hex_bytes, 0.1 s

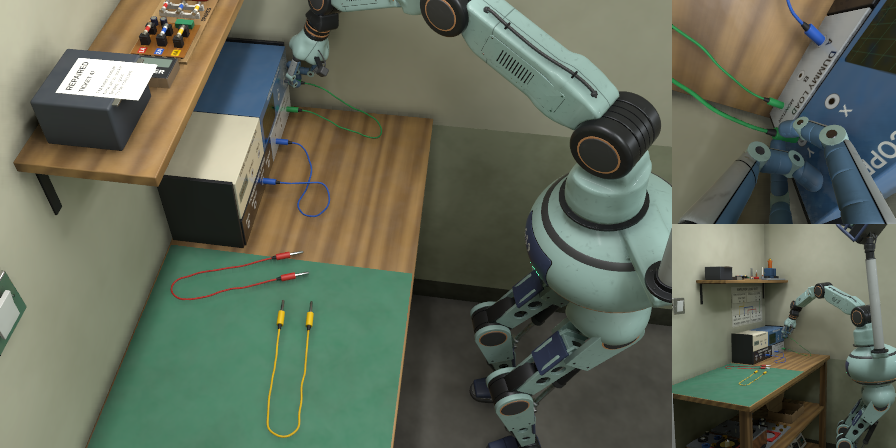R -121 1085 1413, -35 94 6, -92 -35 16, 18, tips 0 28 101, 11 -4 141, -12 -1 142. Base. Camera 1211, -2 75 66, 100 2 0

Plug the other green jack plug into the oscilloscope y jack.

7FE7F87FC800800800E6C800800800800800800800800800800800800
